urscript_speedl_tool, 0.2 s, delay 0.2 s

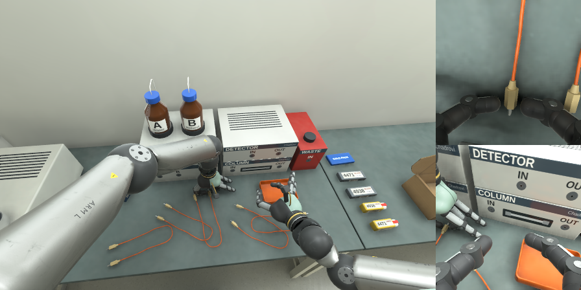R 169 633 358, -30 41 86, 91 -14 38, 36, tips 0 -28 145, 23 101 131, 0 26 146, -23 101 131. L -37 798 436, -1 100 -1, -96 -1 -28, 19, tips 0 21 129, 23 -101 130, 0 -16 131, -23 -101 130. Base. Camera 798, 0 75 66, 100 0 0

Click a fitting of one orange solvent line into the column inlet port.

speedl(in_tool([0.000, 0.000, 0.000, 0.00, 0.00, 0.00]), a=5) # right
rq_move(182) # right
set_thumb([0.000, 0.000, 0.000]) # right
set_index([0.000, 0.000, 0.000]) # right
set_middle([0.000, 0.000, 0.000]) # right
set_ring([0.000, 0.000, 0.000]) # right
speedl(in_tool([0.000, 0.000, 0.000, 0.00, 0.00, 0.00]), a=5) # left
rq_move(242) # left
set_thumb([0.000, -0.011, 0.000]) # left
set_index([0.000, 0.000, 0.000]) # left
set_middle([0.000, 0.014, 0.000]) # left
set_ring([0.000, 0.000, 0.000]) # left
set_base([0.000, 0.000, 0.00])
